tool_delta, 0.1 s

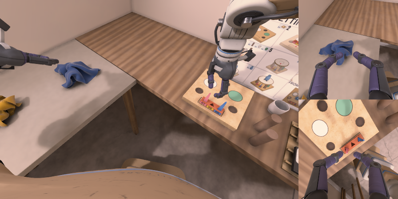R 242 365 294, 17 98 -2, 15 -5 -99, 26, tips 0 -21 146, 0 21 147. L -355 289 368, 26 67 70, 94 0 -35, 25, tips 0 21 146, 0 -21 146. Base. Camera 480, 0 83 56, 100 0 0

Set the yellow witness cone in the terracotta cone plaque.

R500504496506496466499t500499500i500500500 L500500500500500500501t500500500i500500500 B500500500
